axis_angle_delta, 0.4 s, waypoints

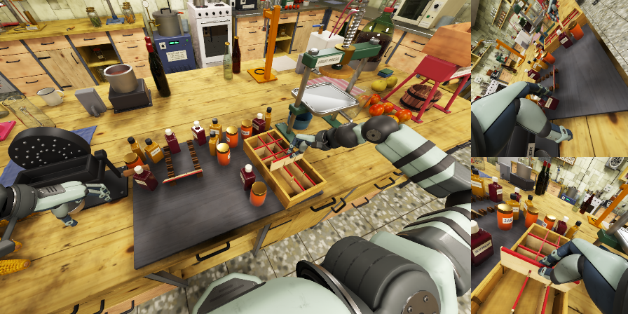R 444 -374 140, 1 43 -90, 100 -7 -2, 0, tips 12 32 104, 20 43 106, 5 46 105, -8 36 48. L 425 248 207, 1 0 -100, -54 84 0, 70, tips 12 2 105, 20 -80 105, 6 -81 105, -8 -34 55. Base. Head -21 50. Camera 125 -29 628, 60 -23 -77, -36 -93 0

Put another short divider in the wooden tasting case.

right position: -0.1 0.0 -0.4; rotation: -0.26 0.20 0.94 0.5; gripper: 0.0; thumb: 0.2 0.8 -0.3; index: 0.0 0.0 -0.1; middle: 0.0 -0.3 -0.1; ring: 0.0 -0.1 0.0
left position: -0.1 0.0 0.0; rotation: -0.57 0.45 -0.68 0.7; gripper: 7.0; thumb: 0.0 0.0 0.0; index: 0.0 0.0 0.0; middle: 0.0 -0.1 0.0; ring: 0.0 0.0 -0.1
base: 0.0 -0.1 0.0
head: 0.2 0.0
